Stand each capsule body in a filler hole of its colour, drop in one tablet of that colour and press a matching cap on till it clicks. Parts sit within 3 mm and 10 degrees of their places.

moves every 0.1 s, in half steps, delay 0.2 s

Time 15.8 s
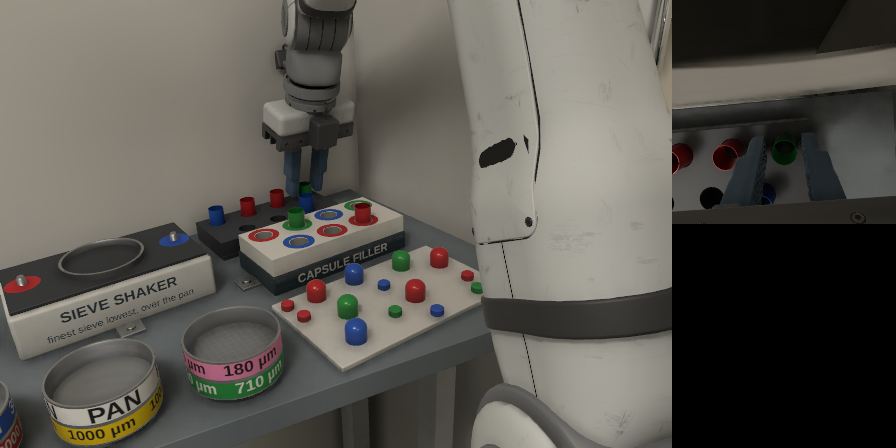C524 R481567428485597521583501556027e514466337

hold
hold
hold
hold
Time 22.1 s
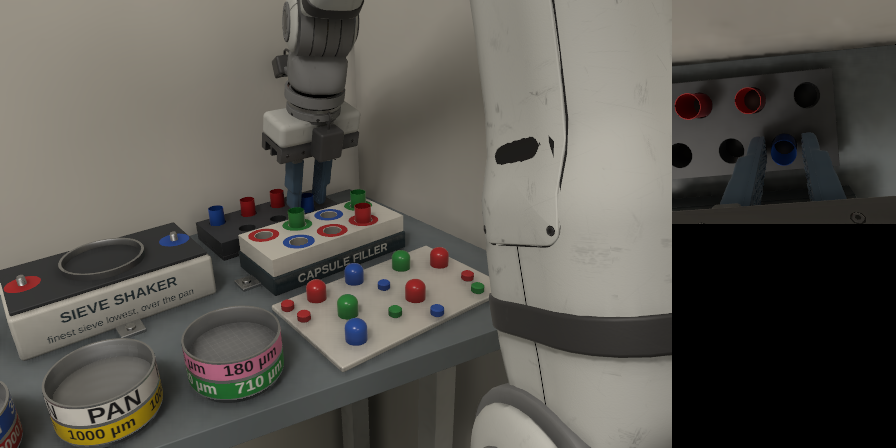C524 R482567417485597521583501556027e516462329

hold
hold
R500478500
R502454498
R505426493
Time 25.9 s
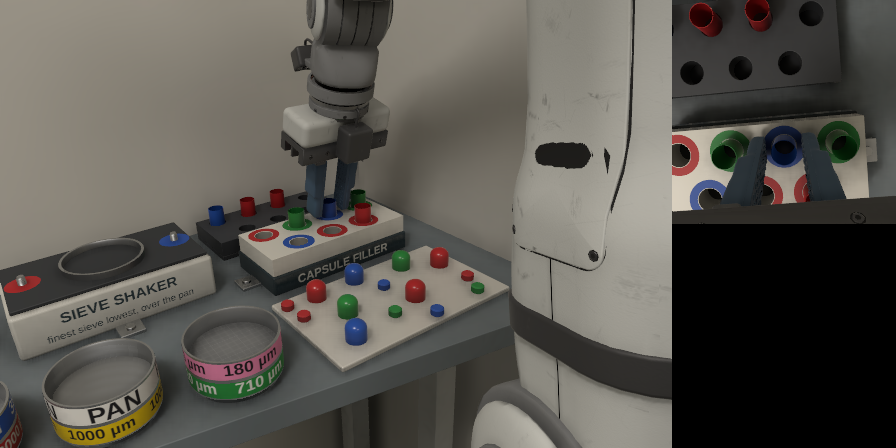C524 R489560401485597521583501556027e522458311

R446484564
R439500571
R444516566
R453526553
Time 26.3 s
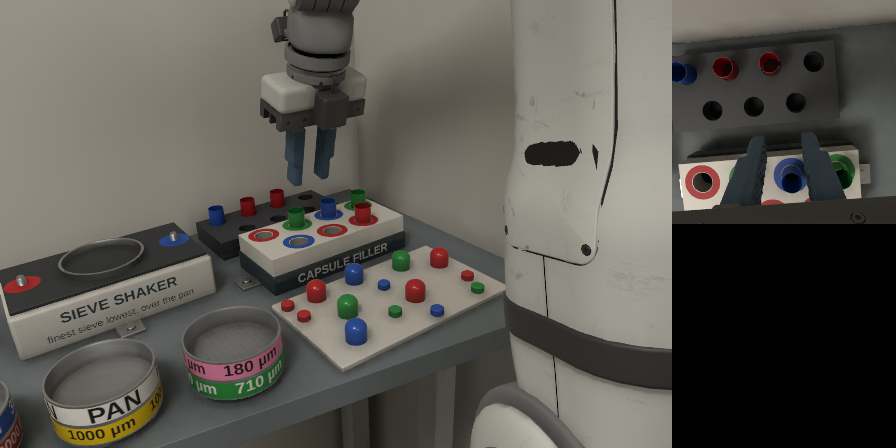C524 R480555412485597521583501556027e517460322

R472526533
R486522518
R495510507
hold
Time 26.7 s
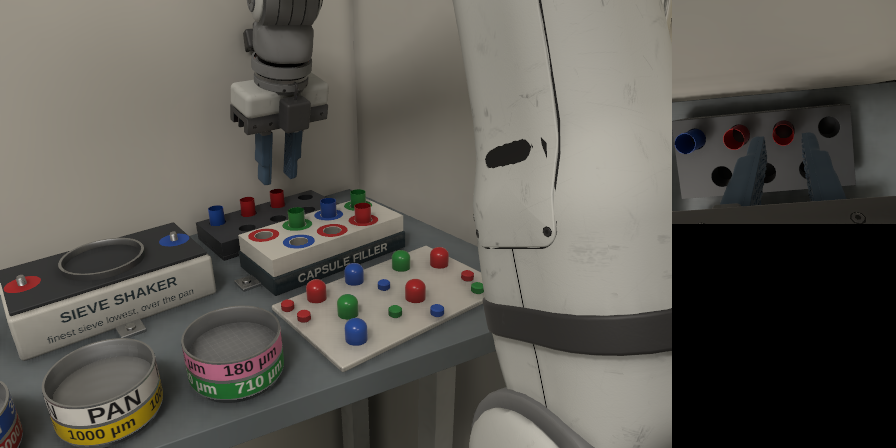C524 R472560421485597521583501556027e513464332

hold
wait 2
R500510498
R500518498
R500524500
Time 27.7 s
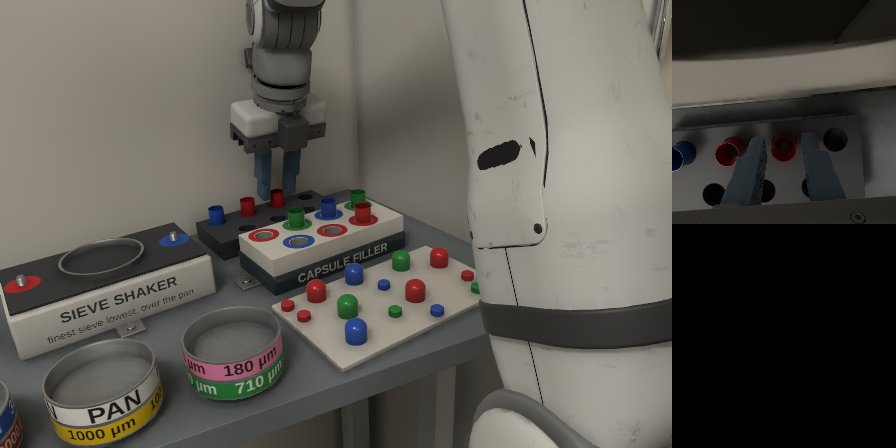C524 R472565422485597521583501556027e512465333

hold
R500500500500500500488
hold
hold
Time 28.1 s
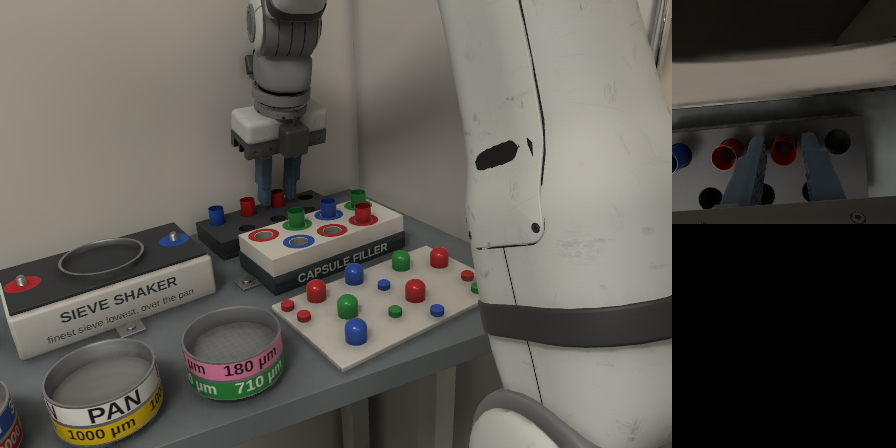C524 R472567422485597521583501556027e511465334

hold
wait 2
R500476500
R502452498
R508434487
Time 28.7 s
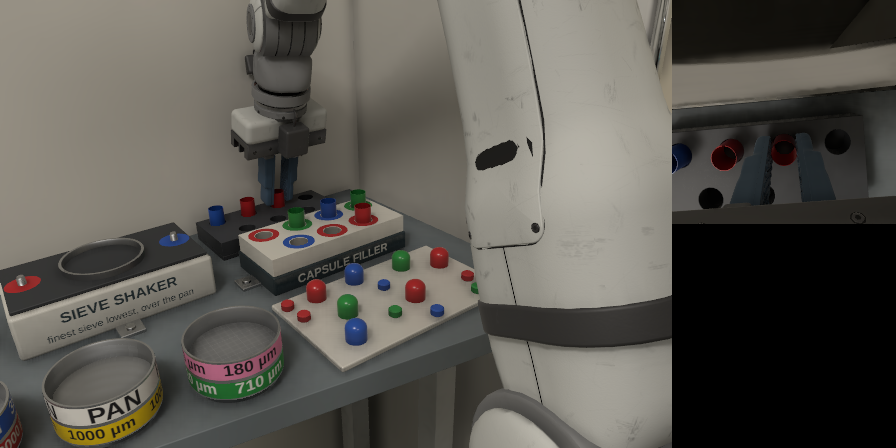C524 R472567422485597521583501556018e512465333

R518430470
R533440444
R548456419
R556478406
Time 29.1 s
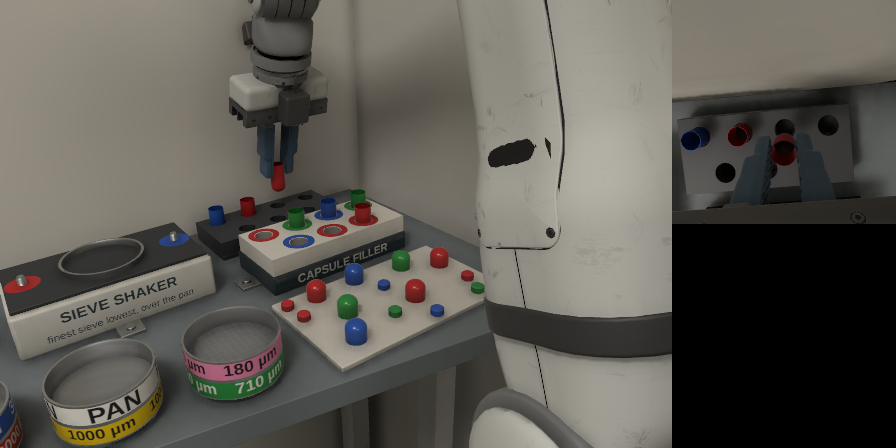C524 R473555419485597521583501556018e515462327

R558496402
R553516412
R543528427
R526532455
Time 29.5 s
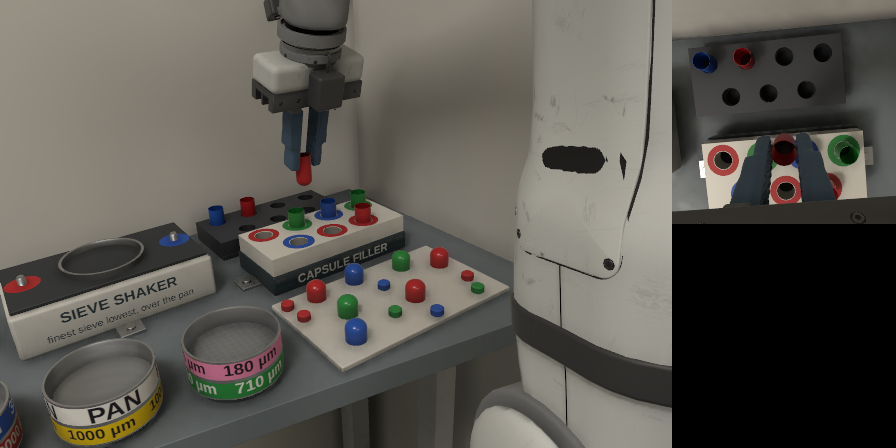C524 R486549398484596522583501556018e524456303

R513528477
R505518493
hold
hold
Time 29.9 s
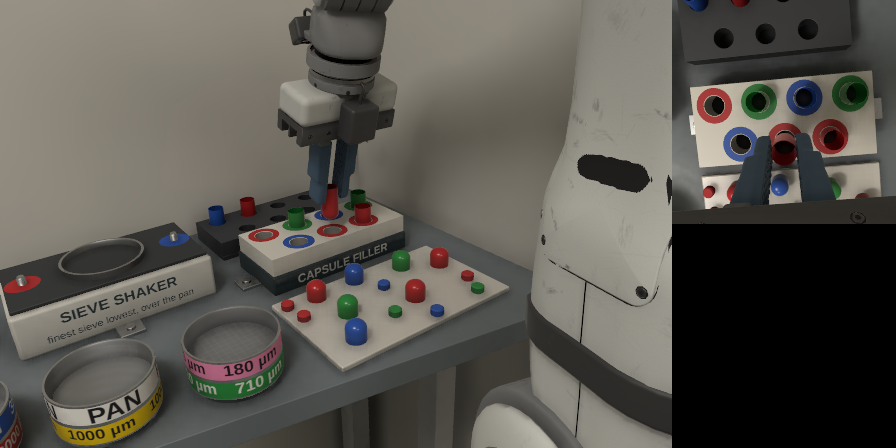C524 R491555390484596521583501556018e526456299

hold
R500506500
R500512500
R500518502
R500520502
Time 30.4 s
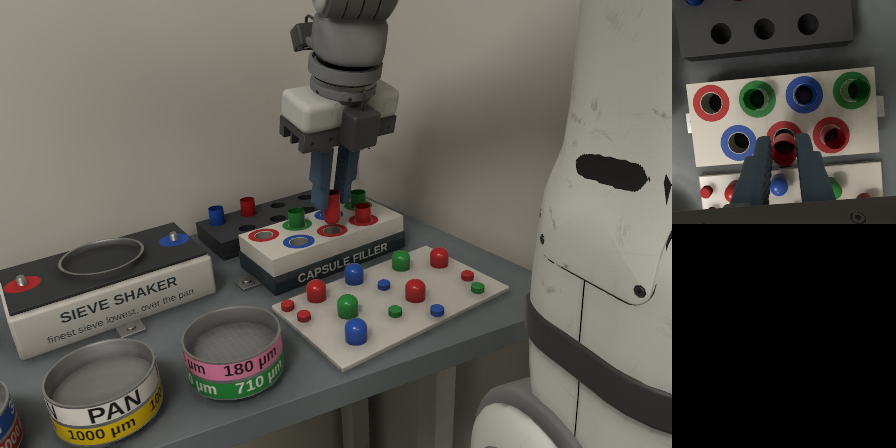C524 R491556389485597521583501556018e526456299

R500522500
R500520498
R500516500
R500510500
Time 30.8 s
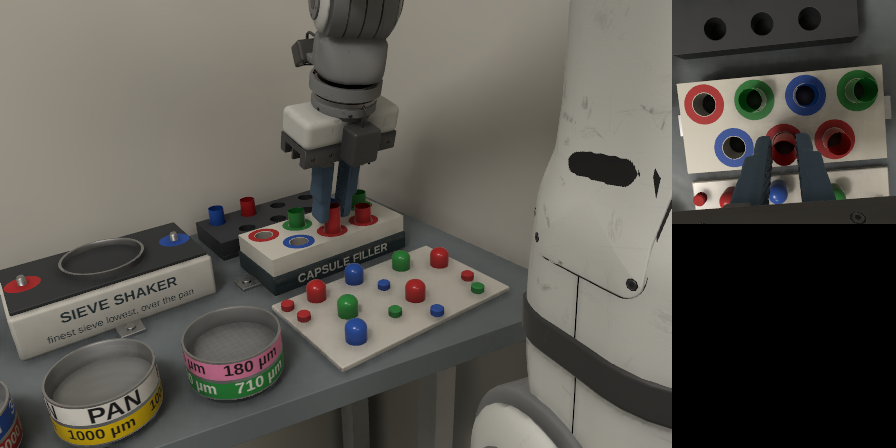C524 R491561390485597521583501556018e525456302

hold
hold
hold
R500500500500500500510
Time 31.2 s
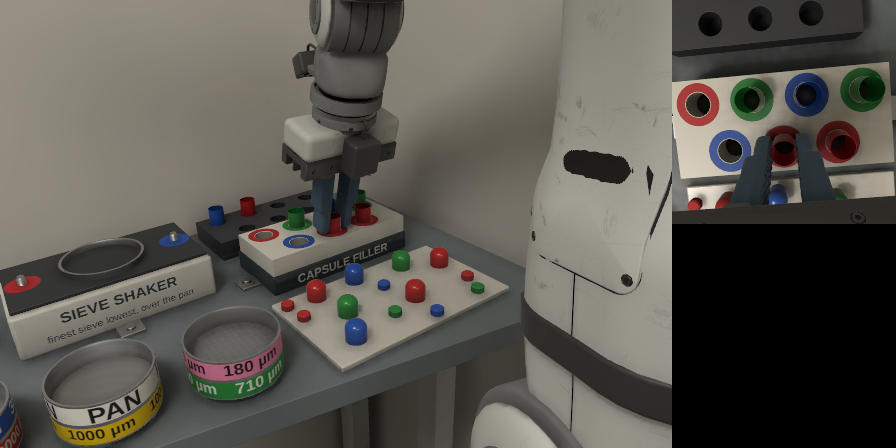C524 R491563390485597521583501556018e525456303

R500500500500500500509
hold
hold
hold
hold
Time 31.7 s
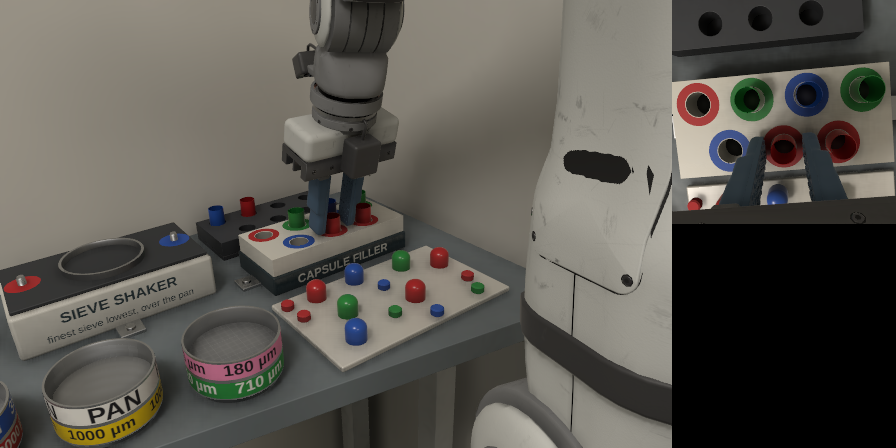C524 R491563390485597521583501556028e525456303

hold
hold
R498482502
R493464505
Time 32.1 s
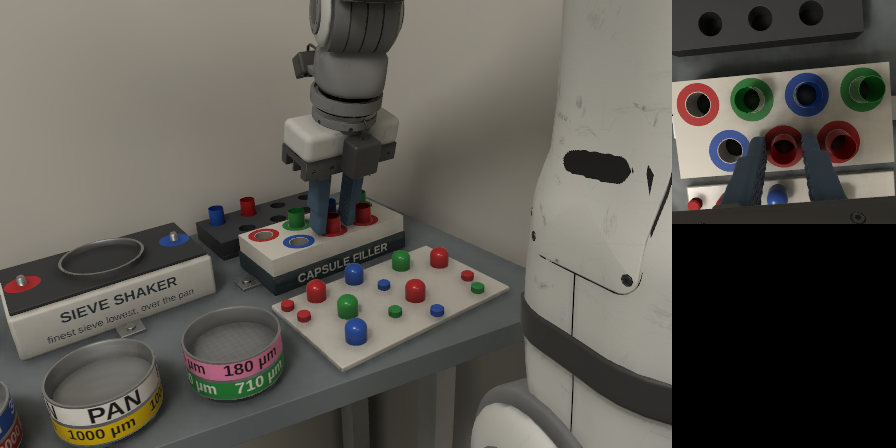C524 R491563390485597521583501556027e525456303

R475454521
R457458541
R439476557
R429492566
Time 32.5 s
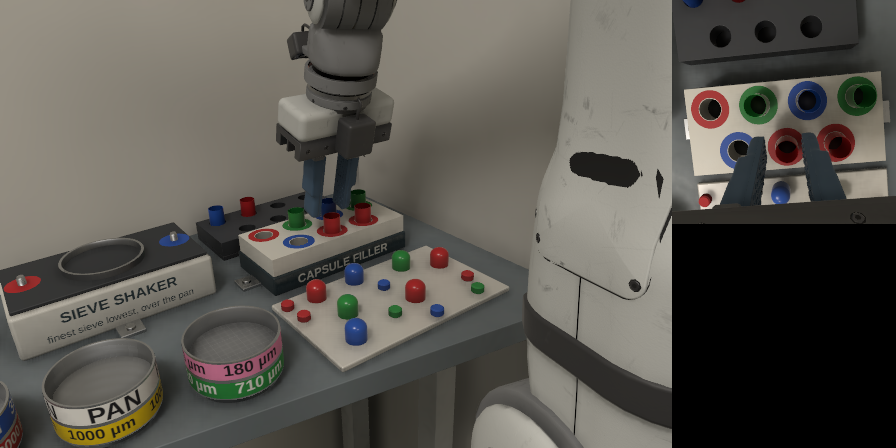C524 R489557391485596521583501556027e525456302

R425506569
R427516568
R436524559
R448528548
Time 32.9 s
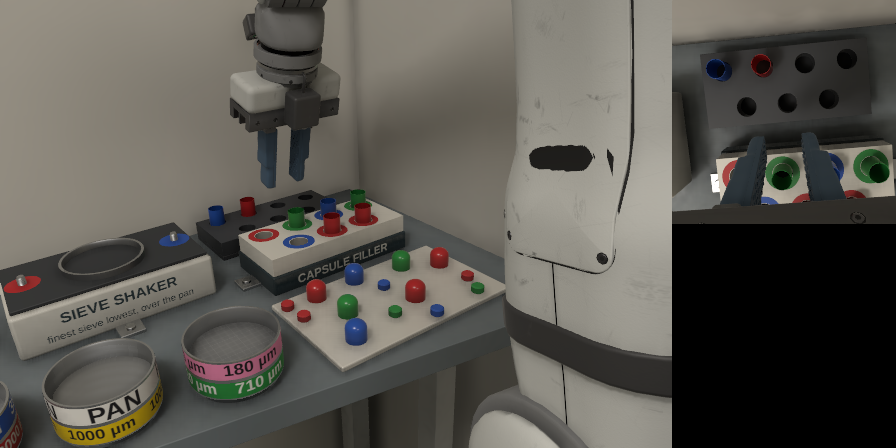C524 R475554405485597521583501556027e518459315

R468526530
R484522516
R493512505
hold
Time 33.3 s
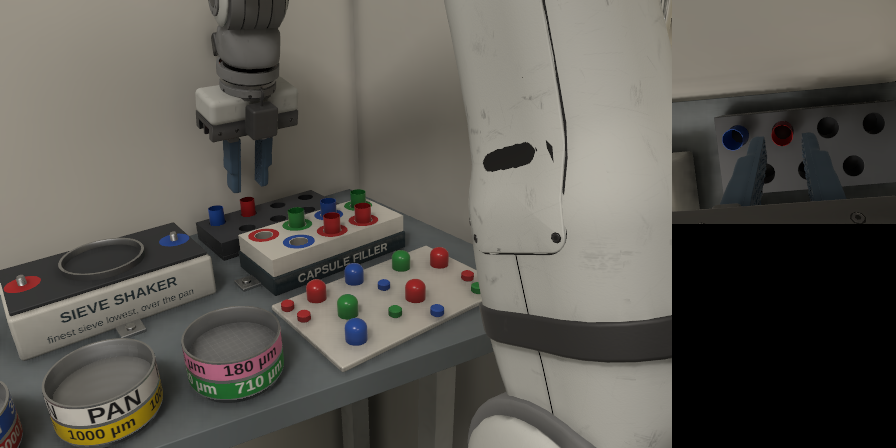C524 R463560415485597521583501556027e511463328

hold
hold
R502508500
R502518498
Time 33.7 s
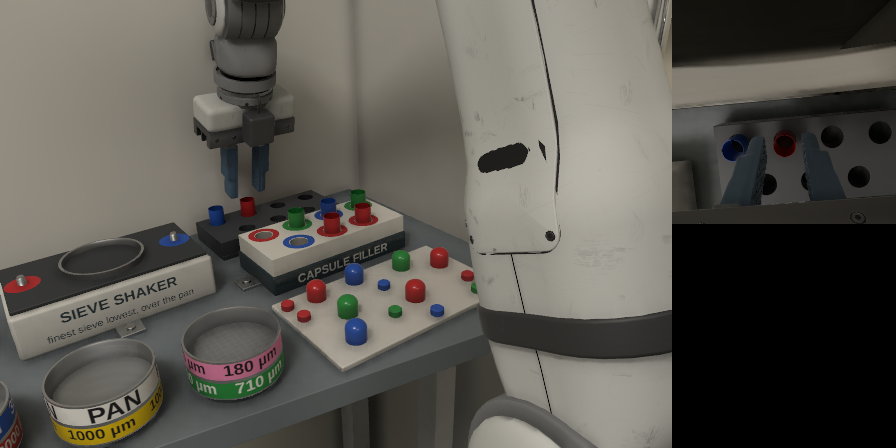C524 R463561416485597521583501556027e510464329

R500524498
R500522500
R500516500
R500510500
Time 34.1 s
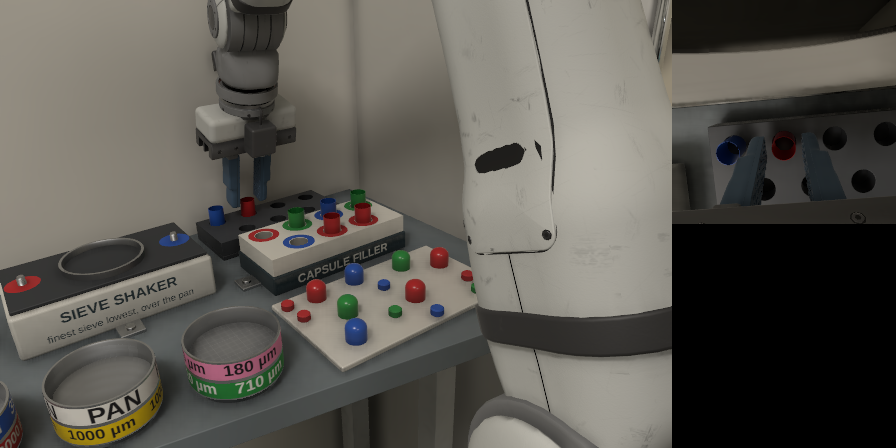C524 R463565415485597521583501556027e509464330

hold
hold
R500500500500500500488
hold
hold
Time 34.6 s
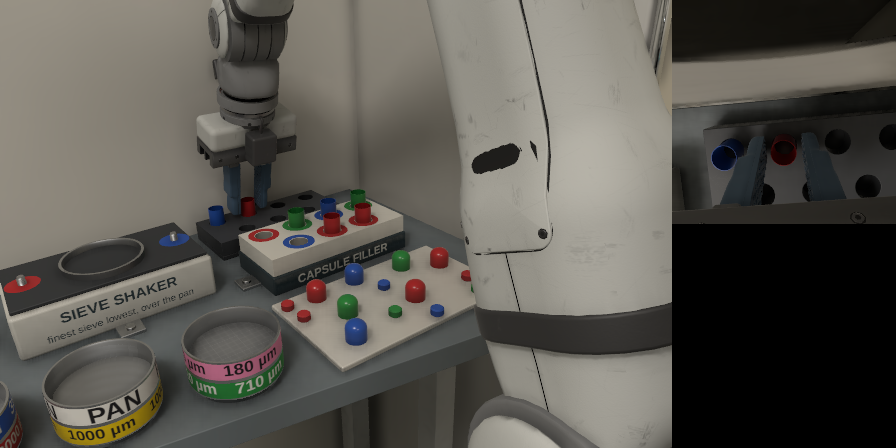C524 R463567415485597521583501556027e509465331

hold
hold
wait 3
R500480500
R500460498
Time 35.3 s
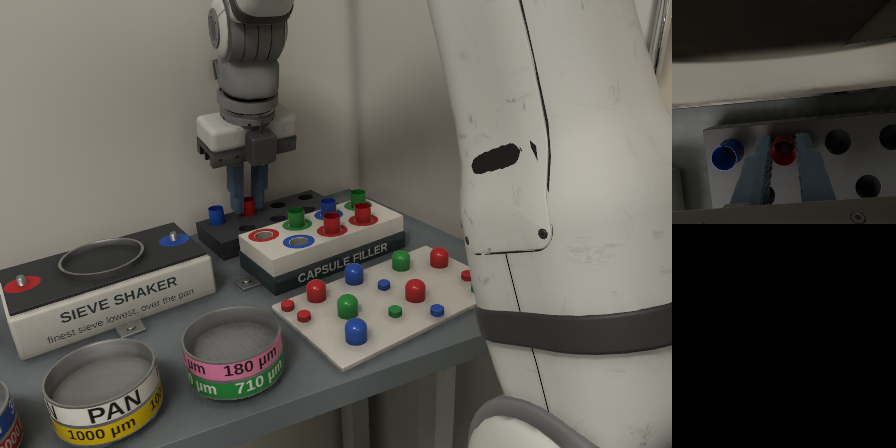C524 R463567416485597521583501556018e509465331

R503436492
R506426485
R513434463
R520454438
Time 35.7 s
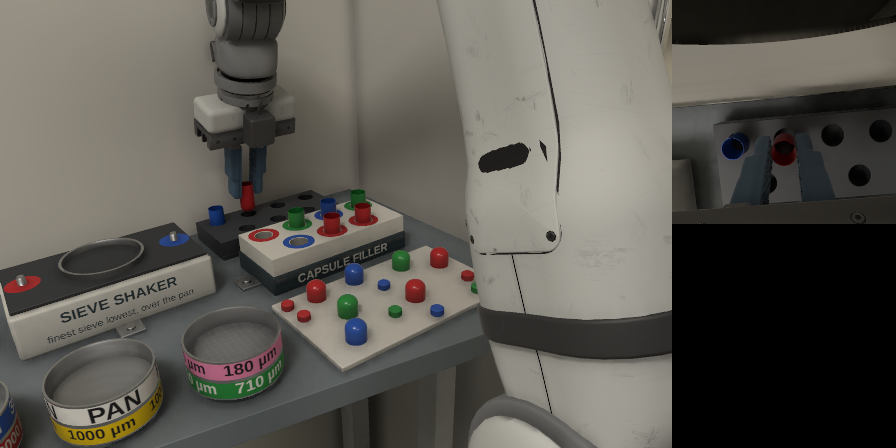C524 R463557415485597521583501556018e512462326

R526482421
R529504413
R528522421
R522528436
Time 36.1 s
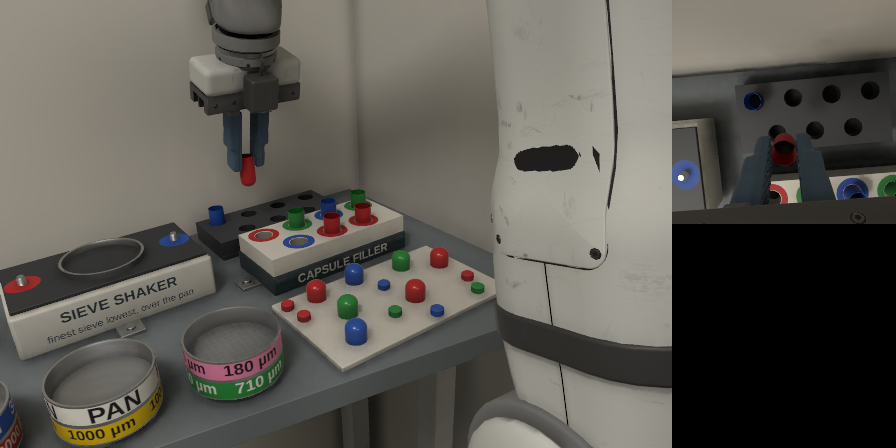C524 R466549403485596521583501556018e517459315

R513526459
R507520477
R503512490
hold
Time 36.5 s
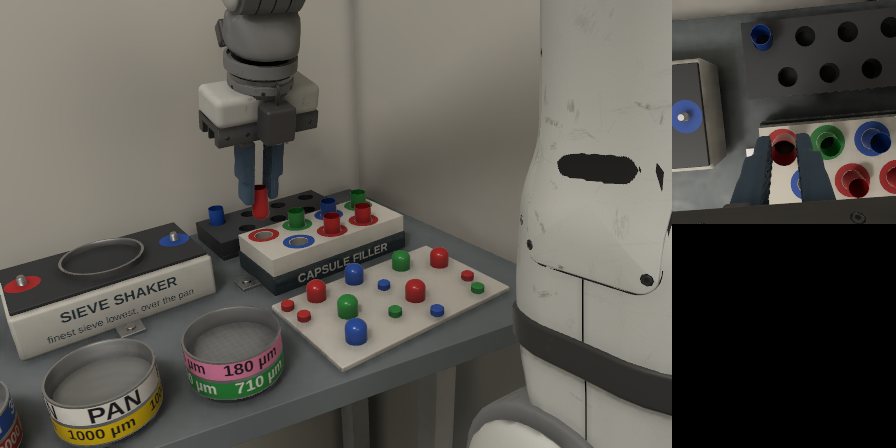C524 R471555389485596521583501556018e522457304

hold
hold
R500504500
R500512500
R500518500
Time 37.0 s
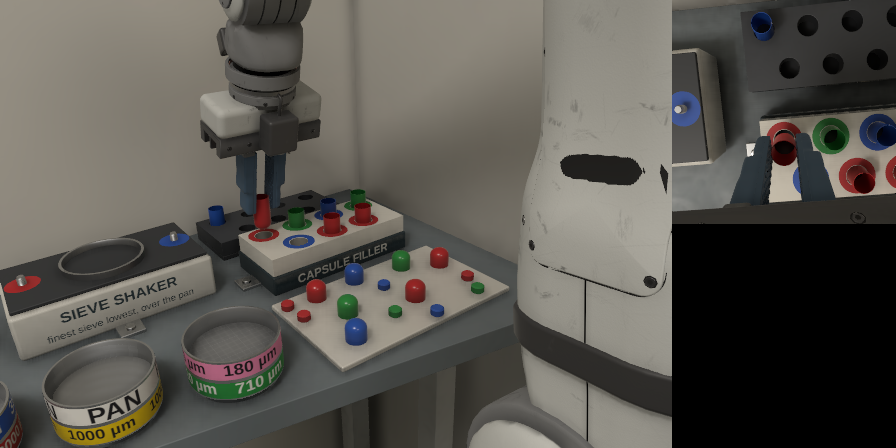C524 R471556388485597521583501556018e522457304

R500520500
R500522498
R500520500
R500516500
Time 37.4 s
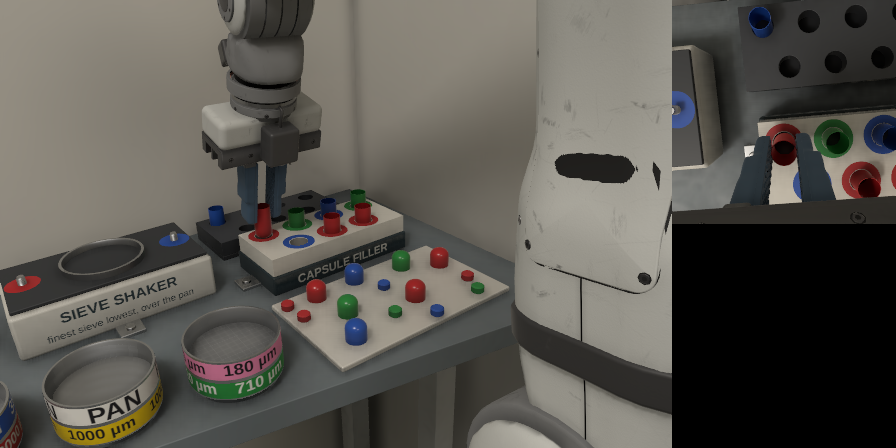C524 R472560388485597521583501556018e521457306

R500510500
hold
R500502500
hold
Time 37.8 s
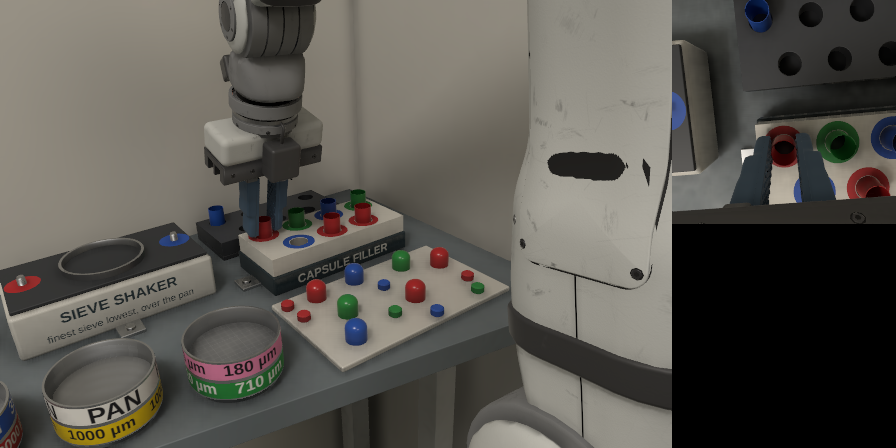C524 R471563388485597521583501556018e520457308

hold
R500500500500500500510
R500500500500500500509
hold
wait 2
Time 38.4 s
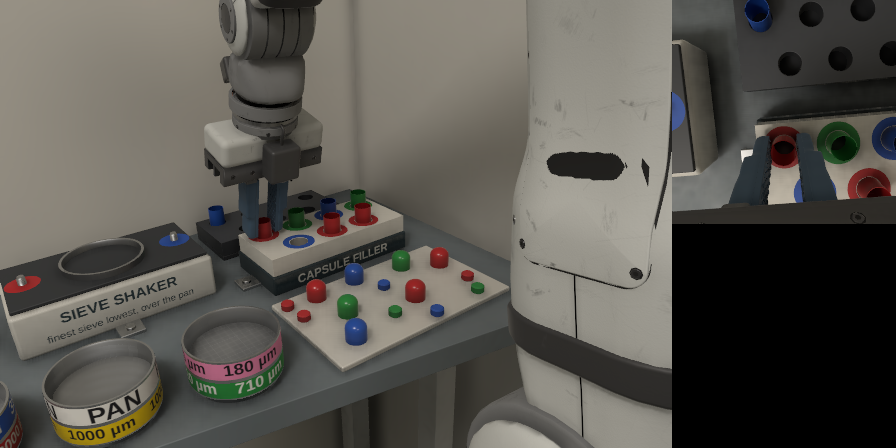C524 R471563388485597521583501556024e520457308

hold
R498482502
R493466507
R479460526
R462466546
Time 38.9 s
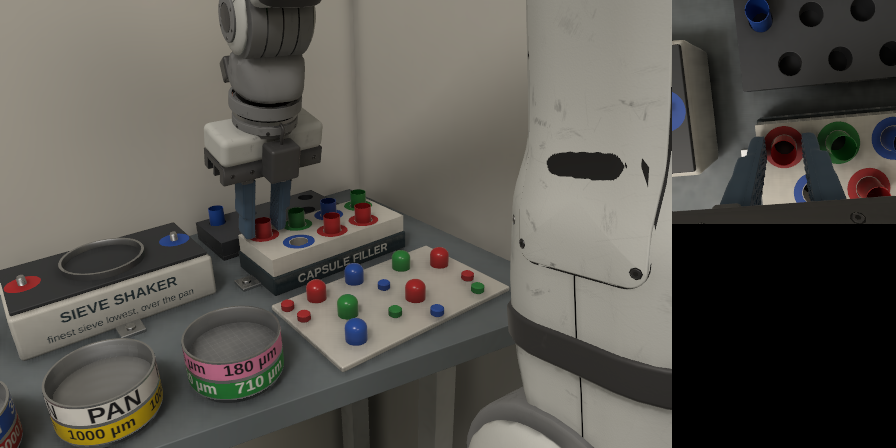C524 R471562389485597521583501556027e520457307

R446484564
R439500571
R443516568
R455524553
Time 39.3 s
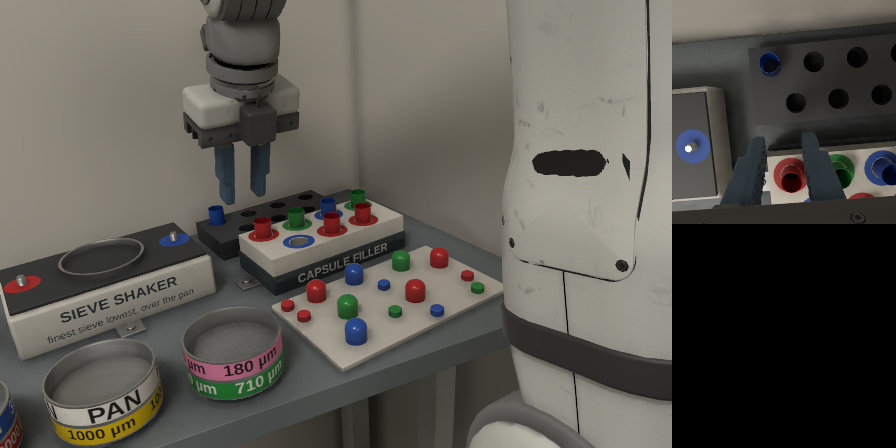C524 R464555397485597521583501556027e516458313

R472524533
R486522516
R495512505
hold
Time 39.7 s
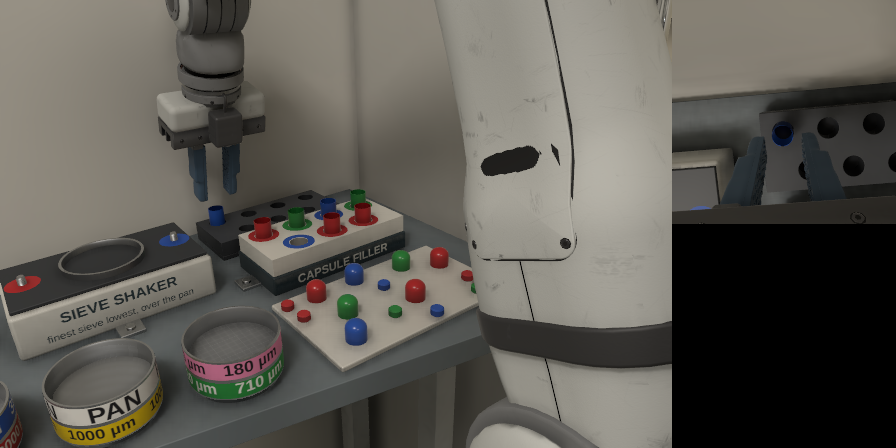C524 R454559409485597520583501556027e508463325

hold
R500500500
hold
R500504500
R500512498
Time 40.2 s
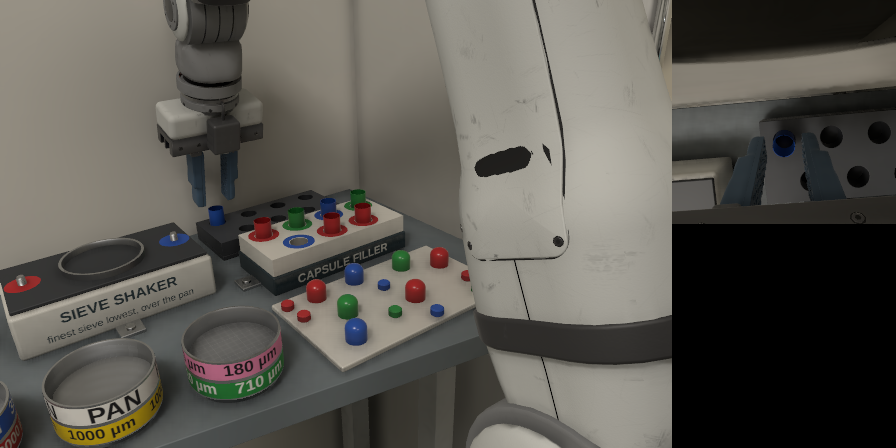C524 R454561409485597521583501556027e507463327

R500520498
R500524500
R500522500
R500514500
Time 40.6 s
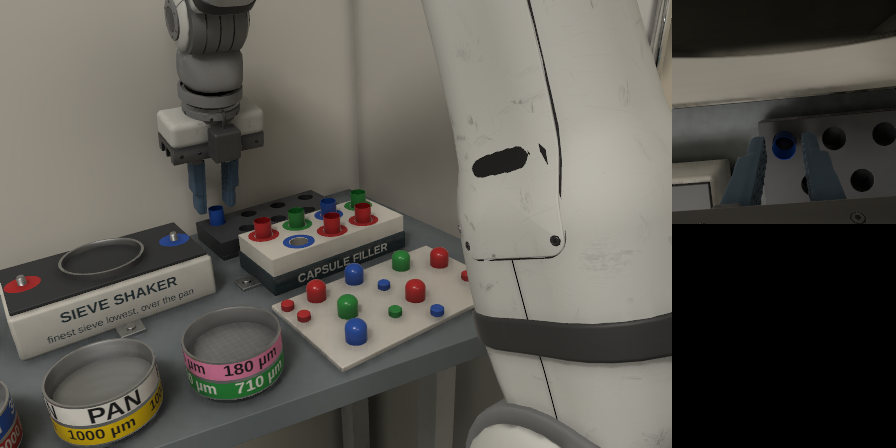C524 R454564409485597521583501556027e507464327

R500506500
hold
hold
R500500500500500500488
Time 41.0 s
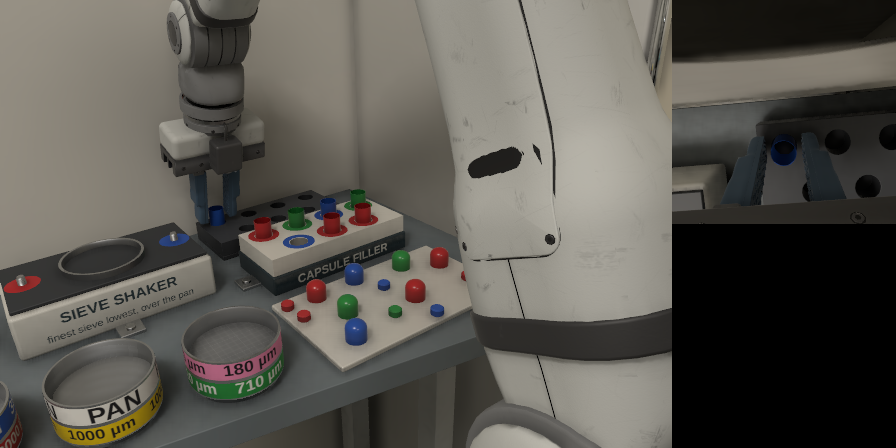C524 R454567409485597521583501556027e506464329

hold
hold
hold
hold
hold
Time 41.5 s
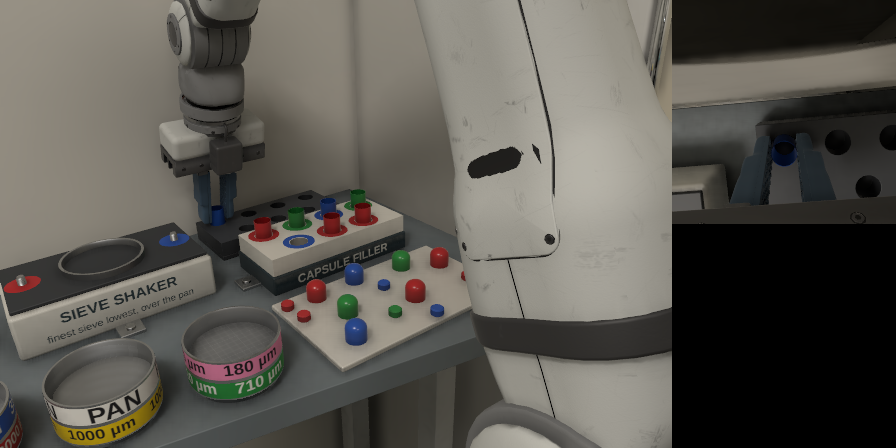C524 R454567409485597521583501556018e506464329

R500476500
R502450498
R514432488
R527430475
R550440454
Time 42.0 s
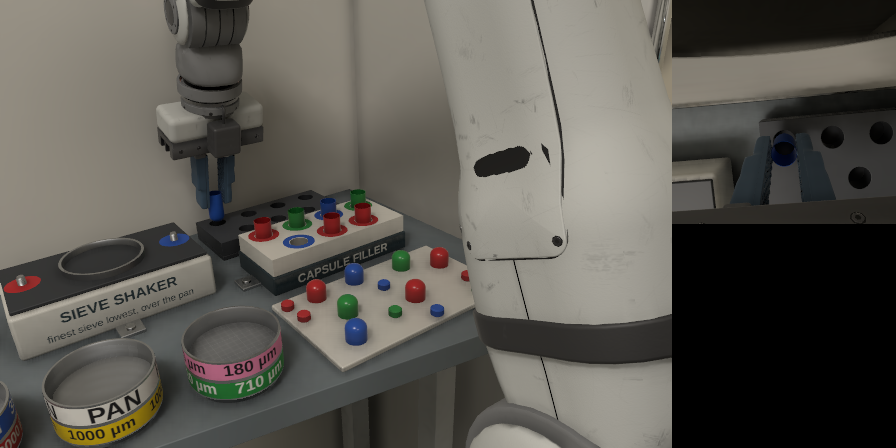C524 R454560409485597521583501556018e507463327

R570458436
R582480425
R582498423
R575516431
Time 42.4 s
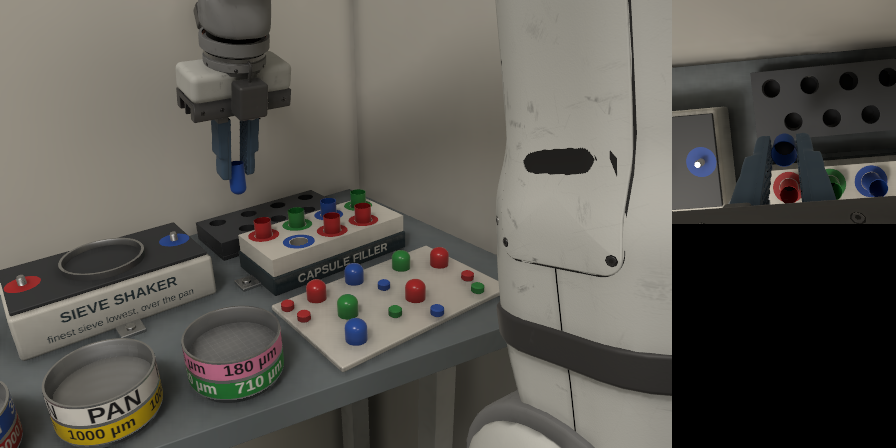C524 R468549396484596521583501556018e520457309

R564528441
R541532463
R518528482
R505518495
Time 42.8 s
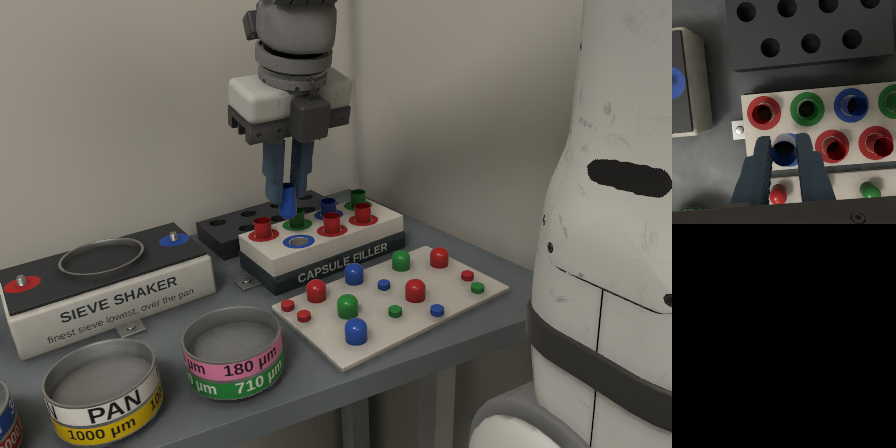C524 R480553385484596521583501556018e526456298

hold
hold
hold
R500506500
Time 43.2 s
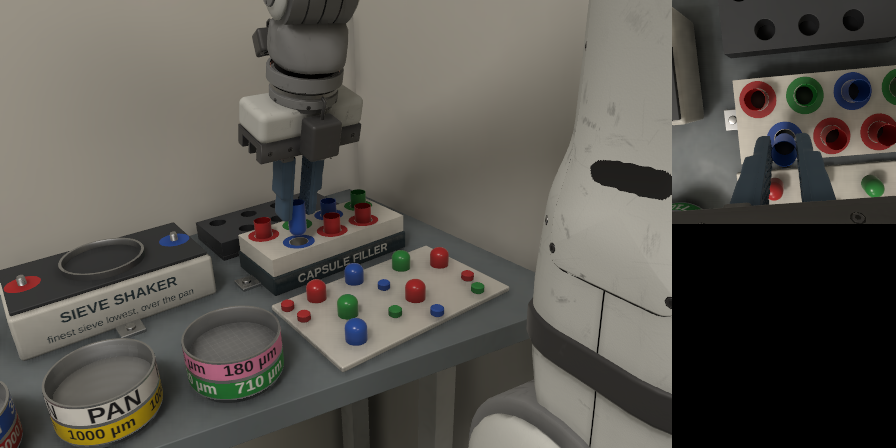C524 R482556383485597521583501556018e526456297

R500512500
R500516500
R500520500
R500522500
R500520500
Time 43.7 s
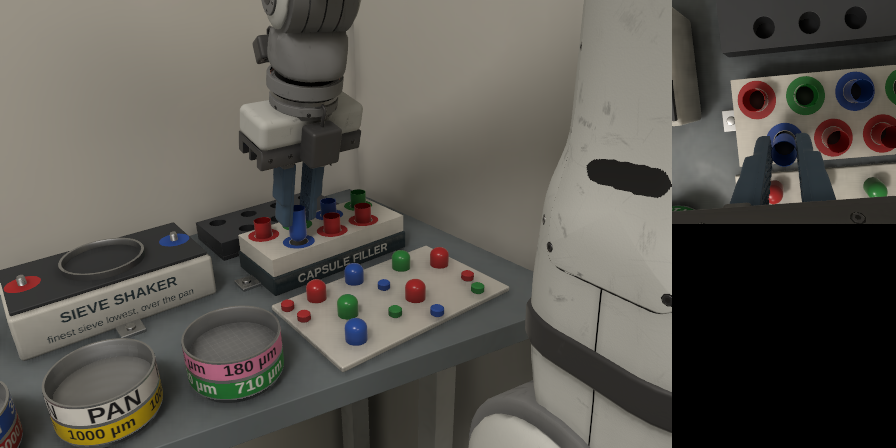C524 R482559383485597521583501556018e526456298

R500514500
R500510500
hold
hold
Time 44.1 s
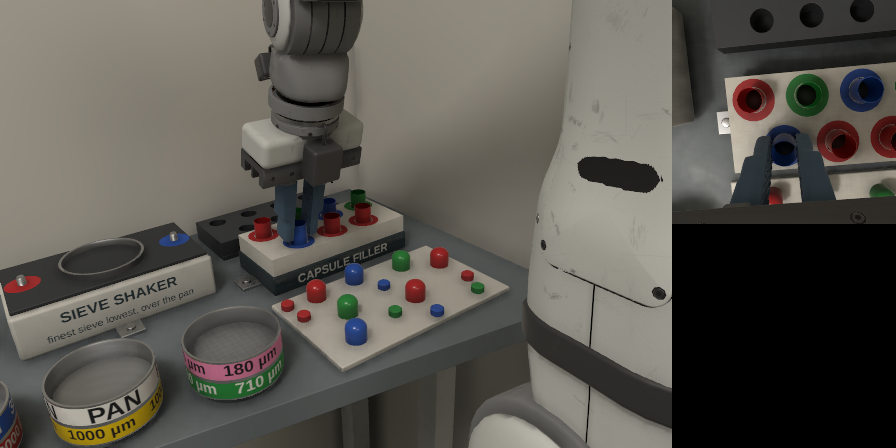C524 R482562383485597521583501556018e525456300

hold
R500500500500500500509
hold
hold
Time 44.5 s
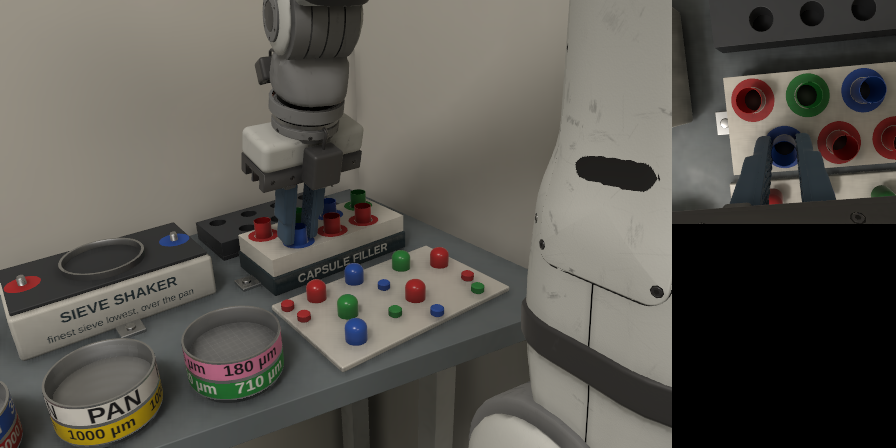C524 R482563383485597521583501556018e525456300

hold
hold
hold
R500480500
R500462496
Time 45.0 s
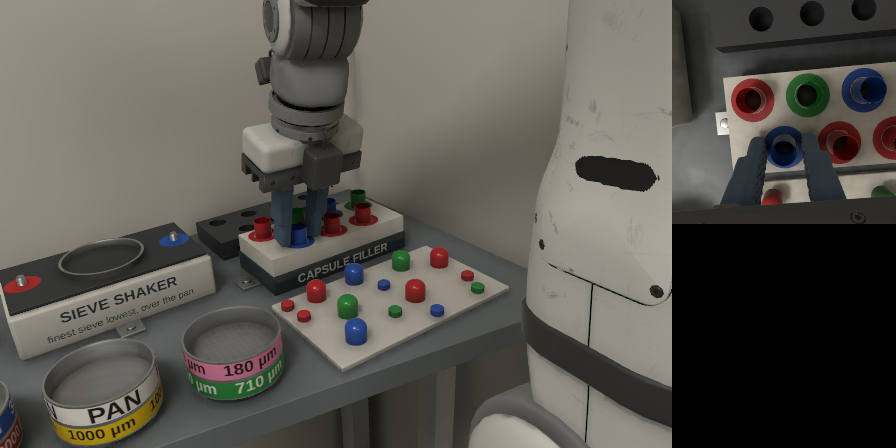C524 R482563383485597521583501556027e525456300

R498456480496500498500
R495464459493500495489
R493490439487500490500
R493520425481498488500
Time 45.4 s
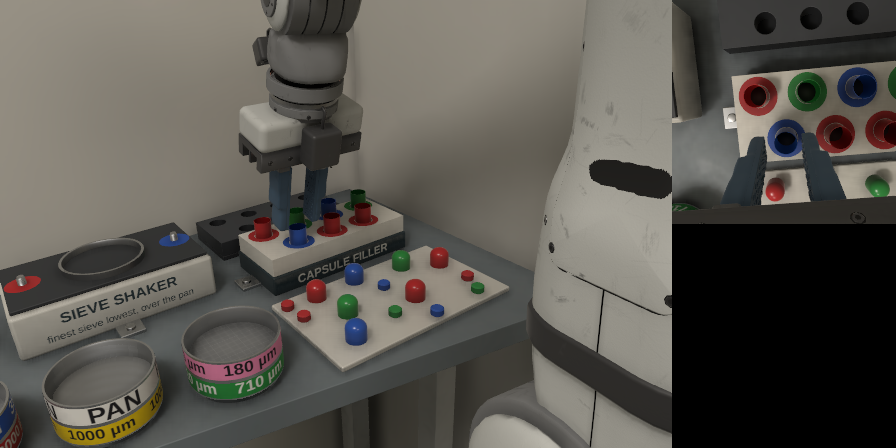C524 R481557381485597520583501556027e527456296

R492544433480498485500
R494550449482500486500
R498544469485500490500
R502530486489500493500
